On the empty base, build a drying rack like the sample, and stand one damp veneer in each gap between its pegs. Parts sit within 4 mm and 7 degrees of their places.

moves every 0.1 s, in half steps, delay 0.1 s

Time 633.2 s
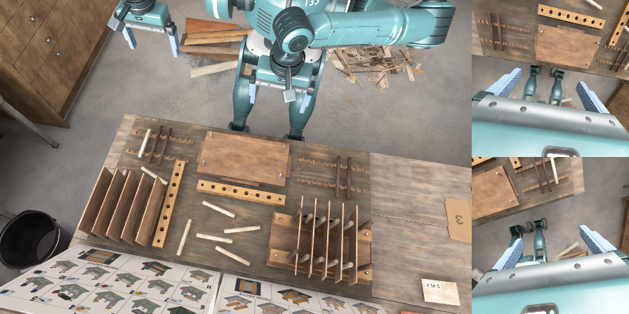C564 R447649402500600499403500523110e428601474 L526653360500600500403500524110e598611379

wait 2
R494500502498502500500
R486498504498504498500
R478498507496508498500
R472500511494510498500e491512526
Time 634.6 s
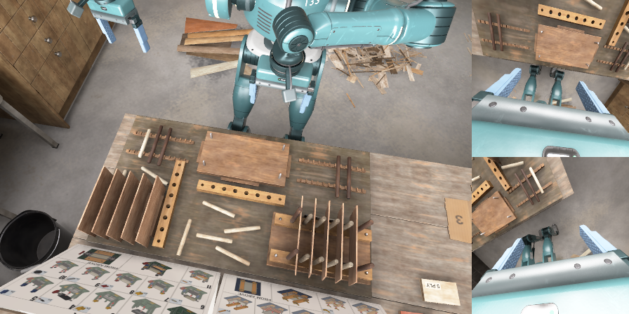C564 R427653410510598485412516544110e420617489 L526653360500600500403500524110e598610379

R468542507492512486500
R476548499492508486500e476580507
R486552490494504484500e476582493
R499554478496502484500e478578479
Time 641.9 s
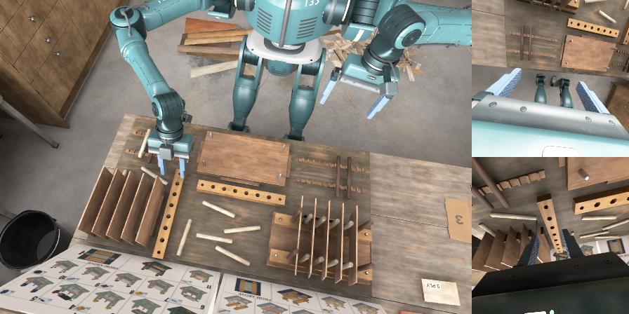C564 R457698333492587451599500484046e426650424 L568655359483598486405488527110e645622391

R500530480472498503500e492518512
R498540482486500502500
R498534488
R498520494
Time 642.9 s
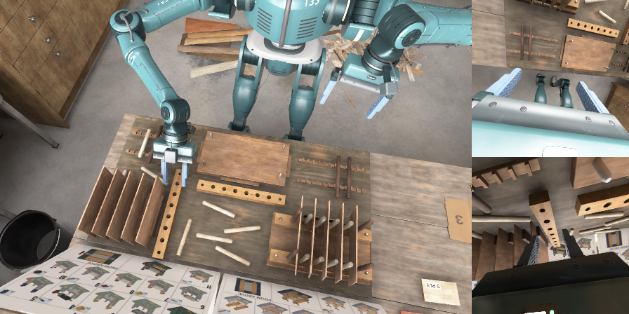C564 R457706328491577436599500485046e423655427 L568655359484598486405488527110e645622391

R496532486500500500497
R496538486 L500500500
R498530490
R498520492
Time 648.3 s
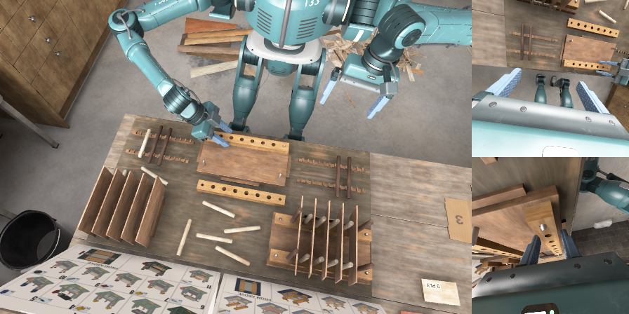C564 R496711370562578489516501599040e418662437 L568655359484598486405488527110e645622391

R486452494500500502506
R491446478500500506500
R503452452504500516500
R516468426507502530500e552454409
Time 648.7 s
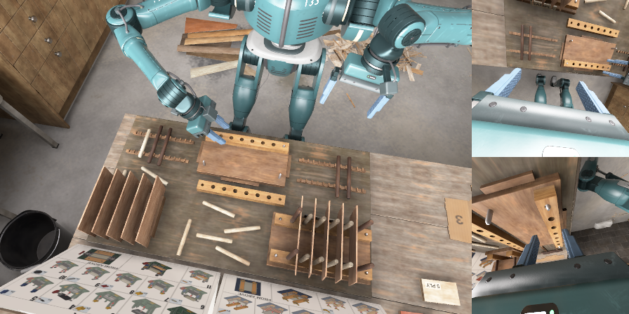C564 R493701367559580489517502599046e418658437 L568655359484598486405488527110e645622391

R524482409509502540500
R526490401509500546500
R526498401509500548500
R526506403509502548500
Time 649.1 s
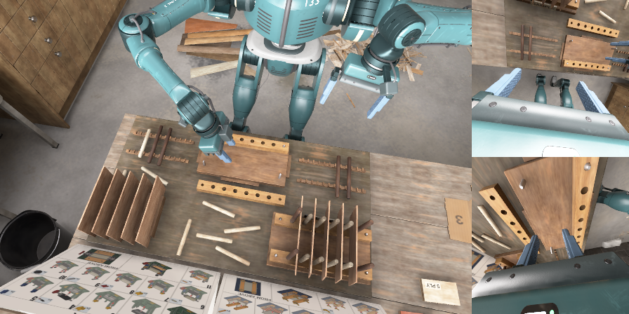C564 R498697347533594494517500599046e433649415 L568655359484598486405488527110e645622391

R524516411507502544500
R522528422505502536500
R517536436503500526500
R511540458502500516500
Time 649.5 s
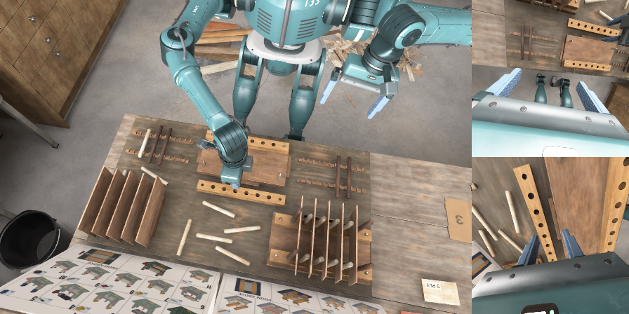C564 R504701330505600499519500598046e463645398 L568655359484598486405488527110e645622391

R507540478
R502528490500500502500
R500514496
hold
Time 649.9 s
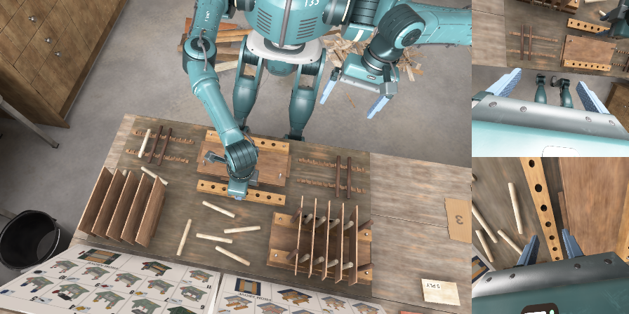C564 R505707325500600500519500598046e477649395 L568655359484598486405488527110e645622391

hold
hold
R500514500500498500497
R502526500
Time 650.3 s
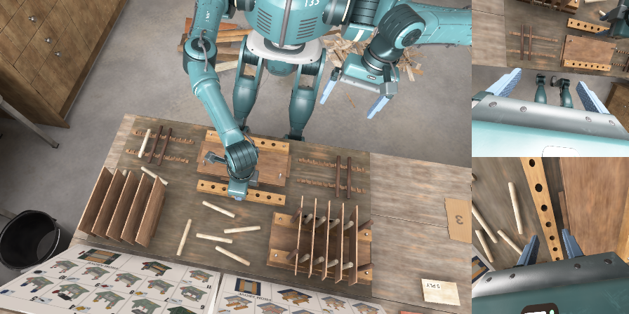C564 R505707325500600500519500598046e477650395 L568655359484598486405488527110e645622391

R502532500
R500528500
R500522500
R500514500500500500460
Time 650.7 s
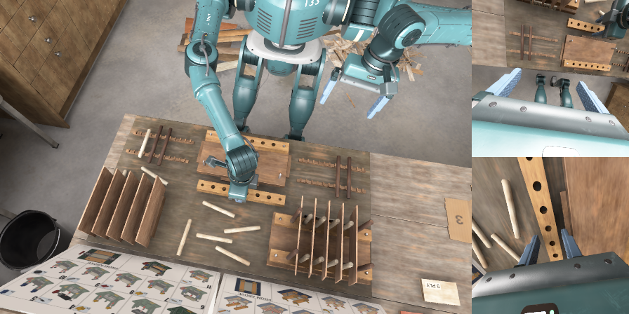C564 R505714325500600500518500598043e478653395 L568655359484598486405488527110e645622391

R500508500500500500460
R500504500500500500465
hold
hold
R502486500
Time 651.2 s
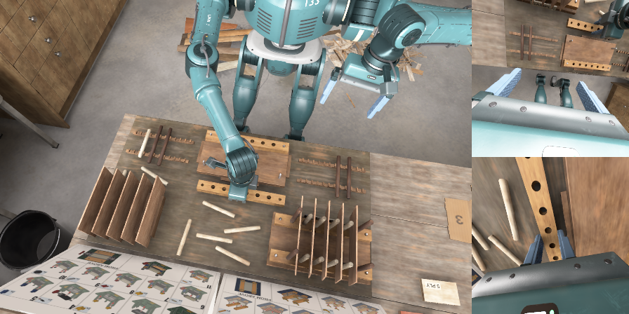C564 R505715325500600500518500598029e478654395 L568655359484598486405488527110e645622391

R502468502
R500448514
R499440530
R501436548
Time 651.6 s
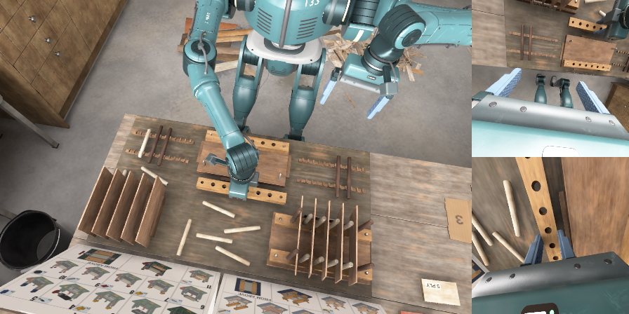C564 R506709326500600500518500598029e475650395 L568655359484598486405488527110e645622391

R503444562
R503466564
R503492556
R503514534e474496511
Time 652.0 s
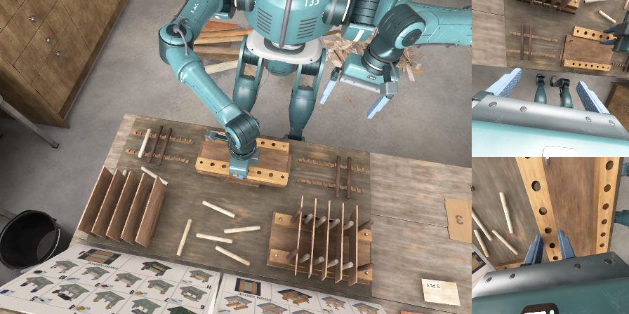C564 R506698338500600499518501598029e461642399 L568655359483598486405488527110e645622391

R502524512e492506502
R500518502e498508500
R500510500e500502500
hold
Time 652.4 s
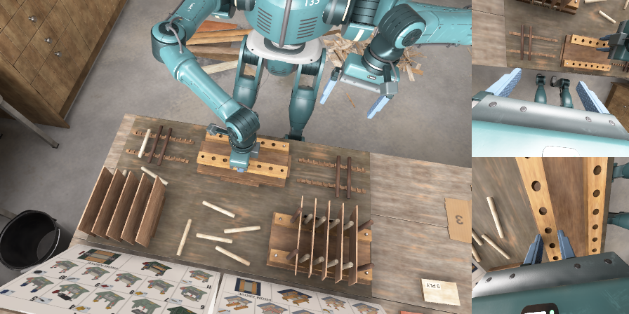C564 R506702342500600500518500598029e458643400 L568655359484598486405488527110e645622391

hold
hold
R500502500
R498506500500498500500
R498512500
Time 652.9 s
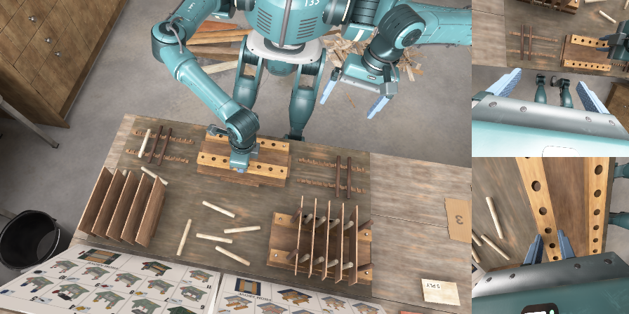C564 R506702342500600500518500598029e458643400 L568655359484598486405488527110e645622391

R500516500
R500522500
R500526500
R500528500
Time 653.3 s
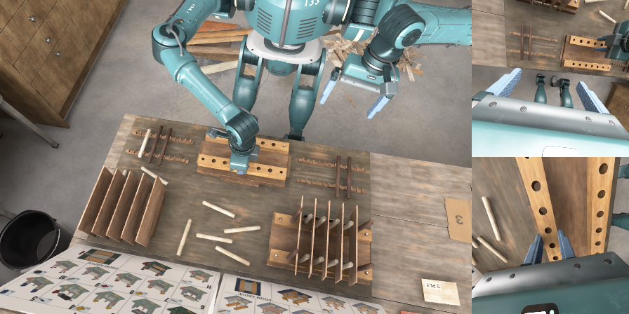C564 R506706342500600500517500599029e458644400 L568655359484598486405488527110e645622391

R500524502
R500514502
R500504500
hold
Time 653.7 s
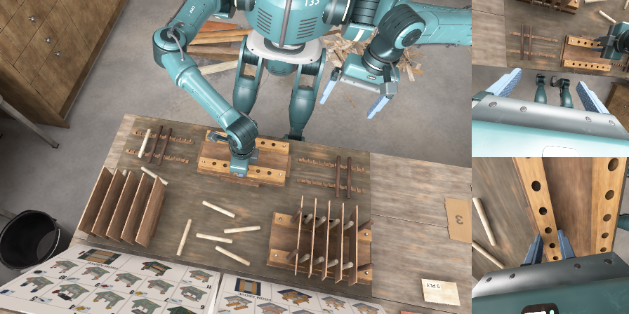C564 R506711343500600500517500599029e458647400 L568655359484598486405488527110e645622391

hold
R500502500500500500511
hold
hold
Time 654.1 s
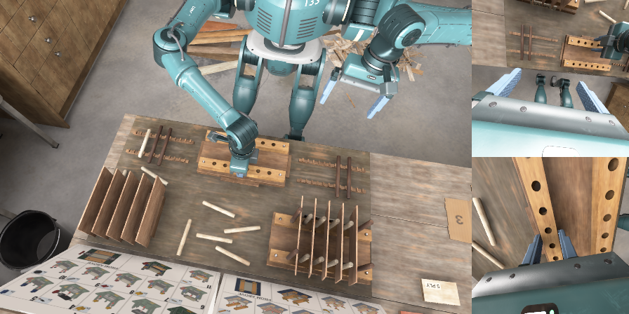C564 R506711343500600500517500599038e458647400 L568655359484598486405488527110e645622391

hold
R500490500
R500472498
R492460490498502494496
R477462473496506488500
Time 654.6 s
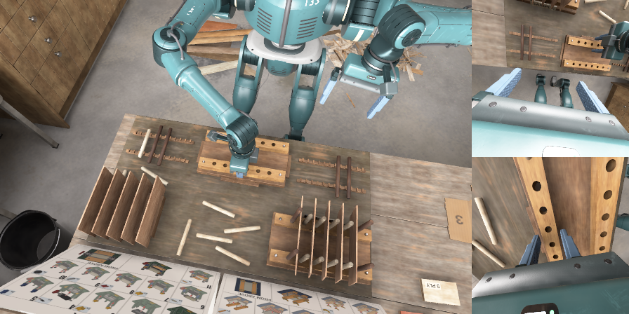C564 R506708342500600500517500599040e458646400 L568655359484598486405488527110e645622391

R459474455493510476500
R449486441489516462500
R446500433485520454500
R444506429483522450500
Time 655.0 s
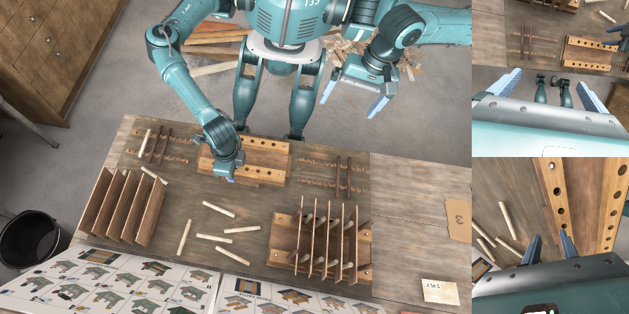C564 R499702334517598495524501597036e452647403 L568655359483598486405488527110e645622391

R446512433483520454500
R447518441487516462500
R459524455491512474500
R475528471494508486500
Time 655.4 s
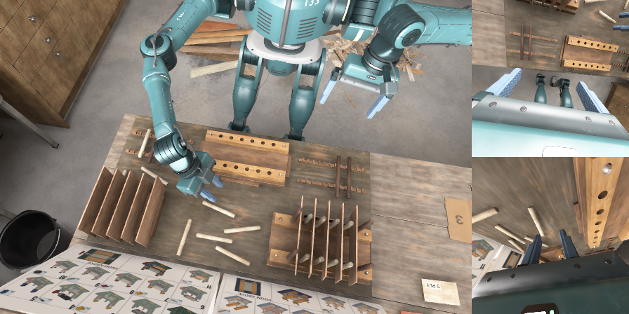C564 R487704320547586481537500593036e448657405 L568655359484598486405488527110e645622391

R488522486
R494510494
hold
R500502498500500500500
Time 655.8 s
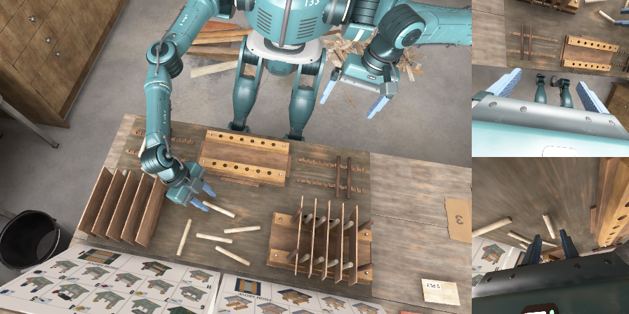C564 R484708315552582477541500591036e451661403 L568655359484598486405488527110e645622391

hold
R500500500
hold
hold
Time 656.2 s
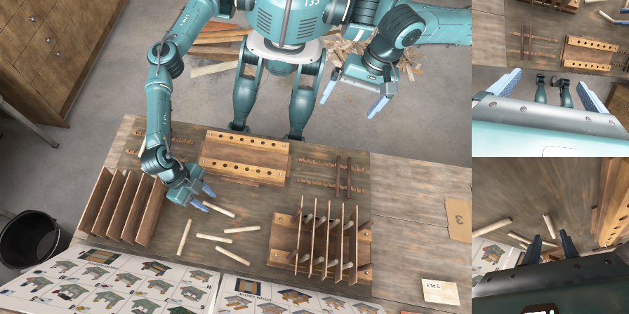C564 R484709315552582477540500591036e452661403 L568655359484598486405488527110e645622391

hold
R502512500500498500490
R502524502
R502530502
R500528500
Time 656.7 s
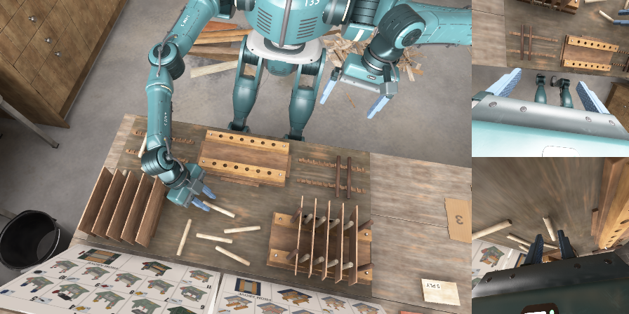C564 R484711315553582478540500592026e452662403 L568655359484598486405488527110e645622391

R502522500
R502514500498500500474
R500506500
R498504500500500500500
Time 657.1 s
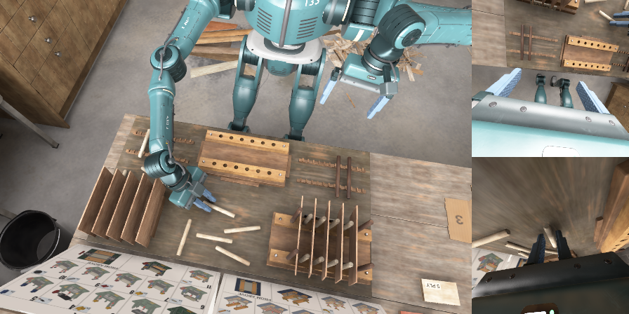C564 R484716315553582477540500592017e453664403 L568655359484598486405488527110e645622391

R500502500
hold
hold
R500482500500498502500
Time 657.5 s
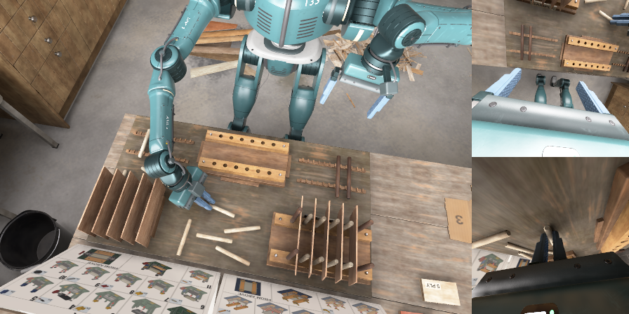C564 R484716315553582477540500592011e453665403 L568655359484598486405488527110e645622391

R502462502498496506500
R506452506492484520500
R508460512485472532500
R508466514481464540500
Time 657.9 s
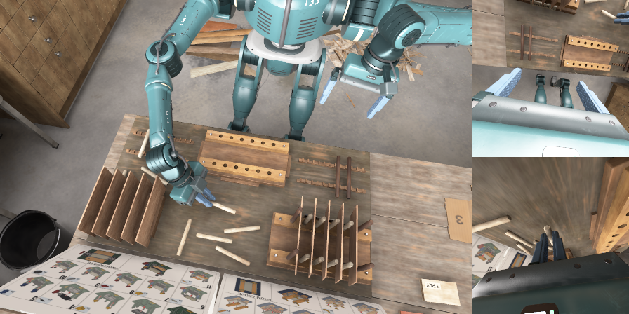C564 R485709316546586477532508594011e451661404 L568655359484598486405488527110e645622391

R508474514481464544500
R508478512479462546500
R510478510479462546500
R508480512481462544500
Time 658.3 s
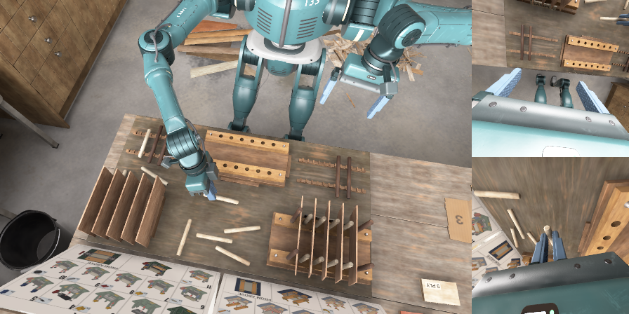C564 R486703319523593472499528596011e447653405 L568655359484598486405488527110e645622391

R510480512481462544500
R510480512479464544500e496460506
R512478512479464546500
R512478512481462546500
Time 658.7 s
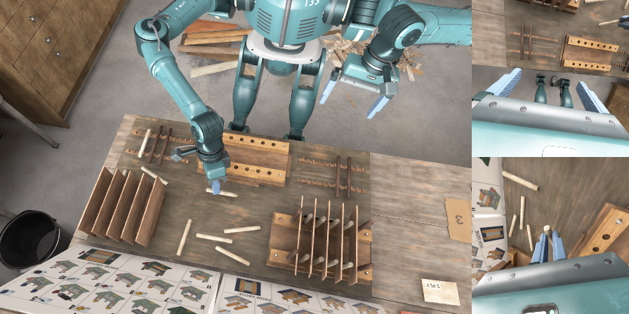C564 R488699322501592461463537585011e446645406 L568655359484598486405488527110e645622391

R514480512481462544500
R514480512481462544500
R514480512479464546500
R516480510479464546500
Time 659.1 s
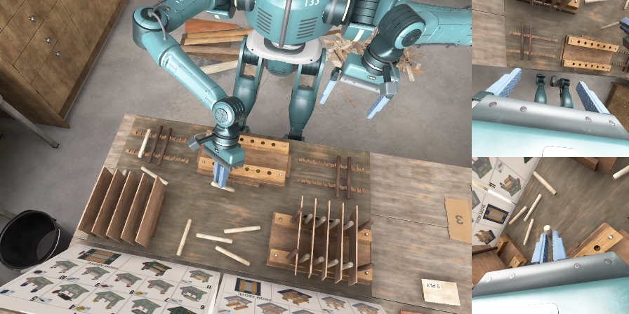C564 R491694325485582445430530565011e446638407 L568655359484598486405488527110e645622391

R518480512481462544500
R520478514481462544500
R524474519481466542500
R539470533485474534500
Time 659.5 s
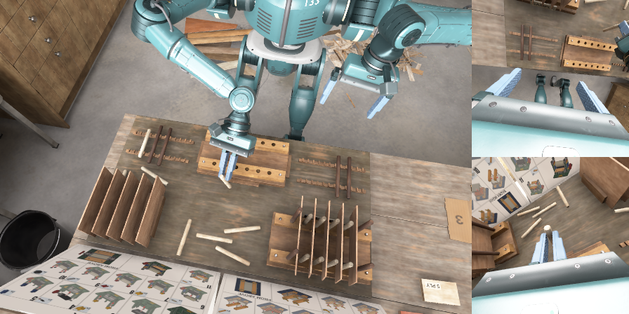C564 R495690328477566428409511539011e448632408 L568655359484598486405488527110e645622391

R555466547489482522500
R563472555496490512500
R561484555
R541506539
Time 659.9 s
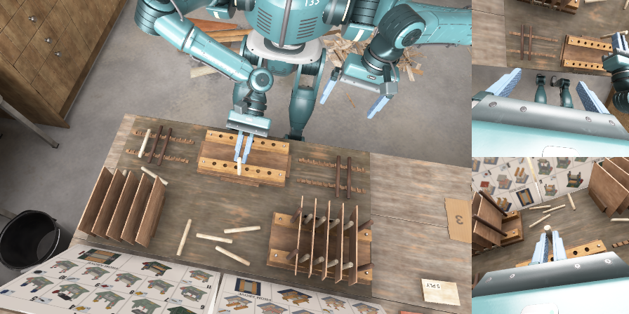C564 R506684338477557421404500528011e452626407 L568655359484598486405488527110e645622391

R520522516
R504522504
hold
R500502500
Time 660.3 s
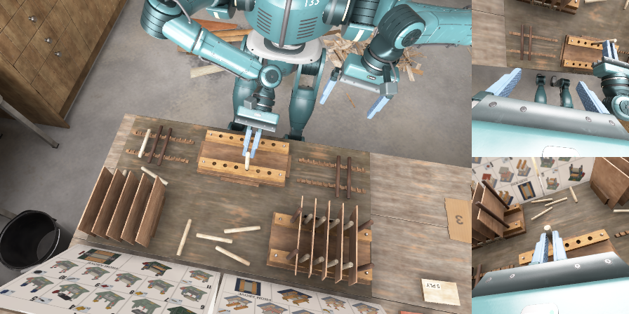C564 R510687342477558422404500528011e456626405 L568655359484598486405488527110e645622391

hold
hold
R500506502
R500510502
R500514502
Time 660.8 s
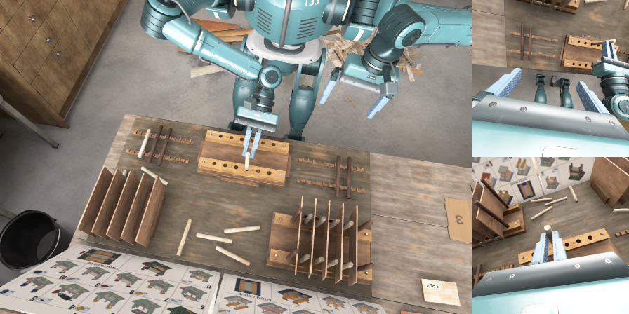C564 R510688342477558422404500528011e456627405 L568655359484598486405488527110e645622391

R500516500
R500520500
R500522500
R500522500
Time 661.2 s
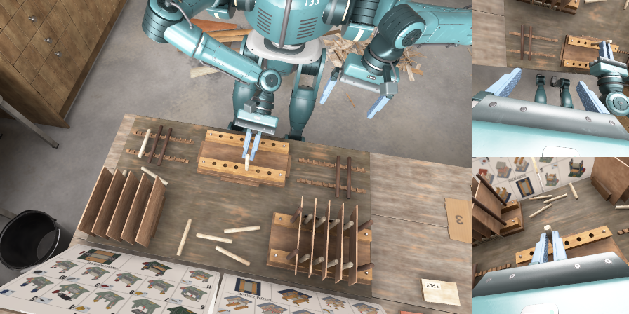C564 R510692342477558422404500528011e456629404 L568655359484598486405488527110e645622391

R500518502
R500512502
hold
hold
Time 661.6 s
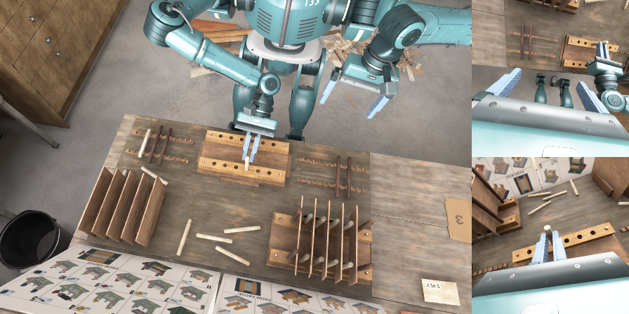C564 R510695342477558422404500528011e457631403 L568655359484598486405488527110e645622391

hold
R500500500500500500510
hold
hold
hold
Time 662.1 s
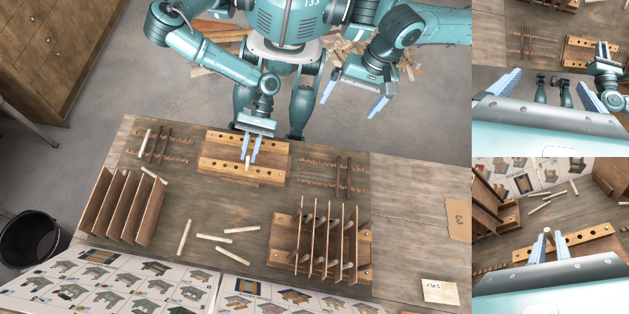C564 R510695342477558422404500528021e457631403 L568655359484598486405488527110e645622391

R502490504e506486502
R506472512e500474508
R505454522
R501442528500502500500
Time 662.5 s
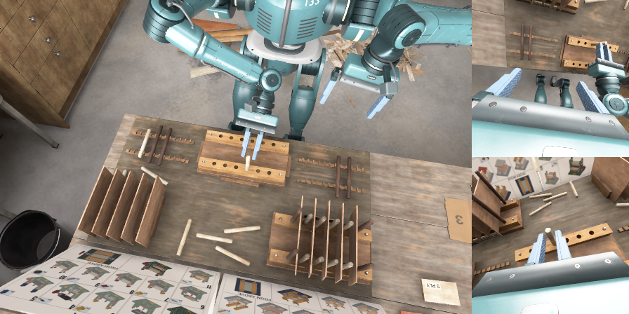C564 R511691344477558421404500528021e457628404 L568655359484598486405488527110e645622391

R479448528498508490500
R447462523495516476500
R426482516491526464500
R426494510489534456500
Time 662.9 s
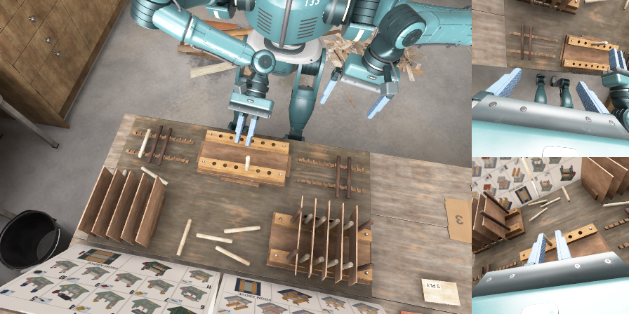C564 R504681349478558422407512535021e450623410 L568655359483598486405488527110e645622391

R434502506489536454500
R440506505489536452500
R440508503489536450515
R440508503489536450500
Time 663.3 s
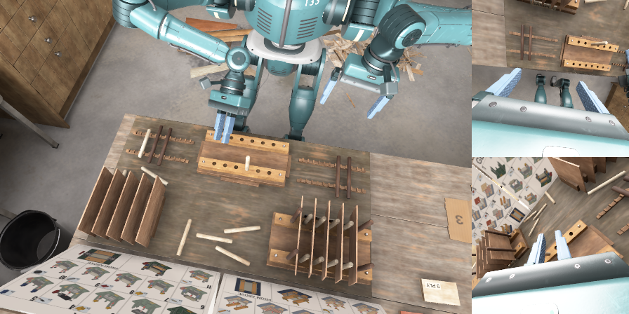C564 R489682351479560423430545555021e434630419 L568655359483598486405488527110e645622391

R440508501489536450500
R440510501489538450500
R440510501489538450500
R442510501487536452500e465530551
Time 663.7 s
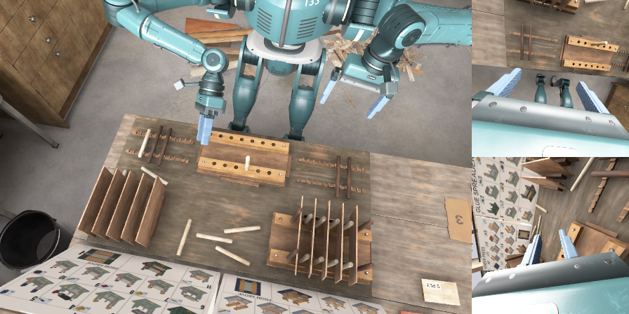C564 R477683351481562424469570564036e423638429 L568655359483598486405488527110e645622391

R440512501487538452500e469526551
R440512499489538450500
R442512499489536450500
R442514499489536450500
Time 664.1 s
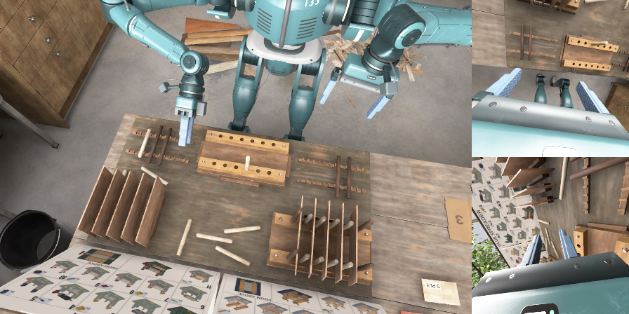C564 R464686350484562423514578560036e416645440 L568655359484598486405488527110e645622391

R440514499489538452500
R440514497487538452500
R442516497487538450500
R442516497489536450500
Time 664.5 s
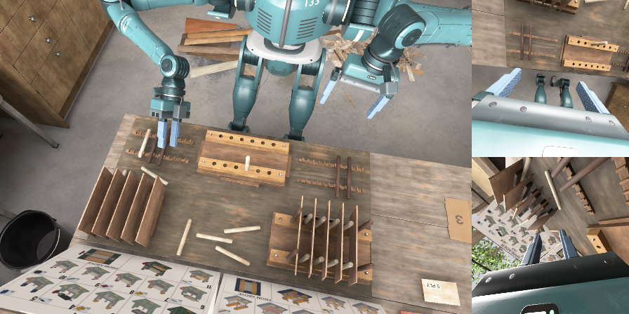C564 R451689350486561422557569544036e412650450 L568655359483598486405488527110e645622391

R442516497489536452500
R442518497487538452500e493508532
R442518495487538450500
R442518495489536450500
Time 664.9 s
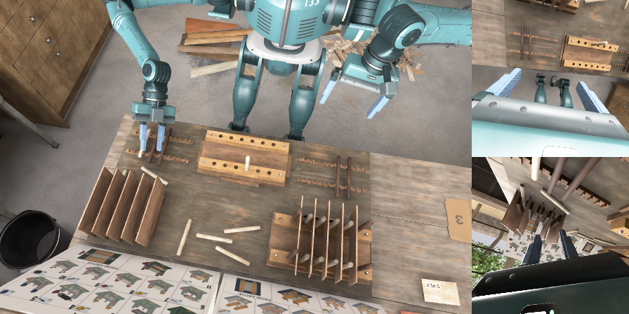C564 R439693349487559421588544519036e410654458 L568655359484598486405488527110e645622391

R440522495489536452500
R436528493489536454500
R430534488491530460500
R426542484493522472500
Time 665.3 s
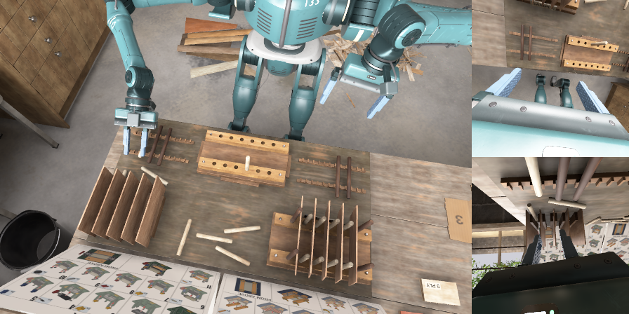C564 R426698347488558419599510492036e410656462 L568655359484598486405488527110e645622391

R438544483496512486500
R462540483
R482526488
R494512496500500500500
